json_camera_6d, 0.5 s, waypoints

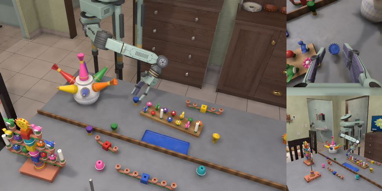R -29 -3 1539, -56 80 19, -59 -55 59, 53. Base. Camera 1085, 3 -75 -66
{"arm": {"position": [-0.029, -0.003, 1.539], "rotation": [-0.580, -0.222, -0.784, -0.589, -0.550, 0.592], "gripper": 0.053}, "base": [0.000, 0.000, 0.000]}

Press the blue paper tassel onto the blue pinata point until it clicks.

{"arm": {"position": [-0.043, 0.017, 1.544], "rotation": [-0.581, -0.221, -0.784, -0.589, -0.550, 0.592], "gripper": 0.053}, "base": [0.000, 0.000, 0.000]}
